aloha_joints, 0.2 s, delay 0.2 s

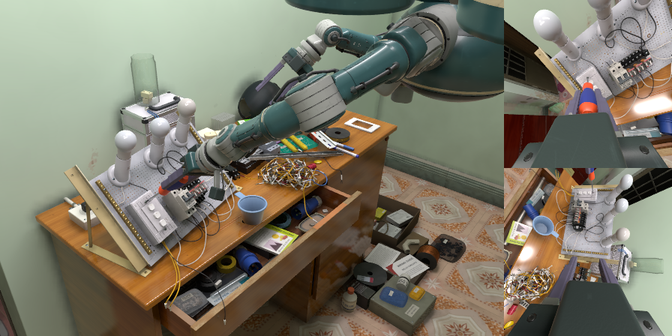R joints 53 8 -57 88 -137 64 128, 439 96 431, 43 57 -69, 75 19 63, 42. L joints 36 80 -72 86 -156 15 -140, 411 467 330, 73 14 -67, -17 -91 -37, 25. Torso joints 684. Camera -317 1025 909, 56 -65 -51, -75 -66 0
[0.622, 1.394, -1.248, 1.498, -2.728, 0.267, -2.442, 0.32, 0.920, 0.145, -0.991, 1.535, -2.394, 1.123, 2.227, 0.53, 0.684]

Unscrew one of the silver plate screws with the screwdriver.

[0.647, 1.373, -1.265, 1.467, -2.693, 0.260, -2.480, 0.00, 0.921, 0.144, -0.990, 1.533, -2.392, 1.122, 2.225, 0.53, 0.684]
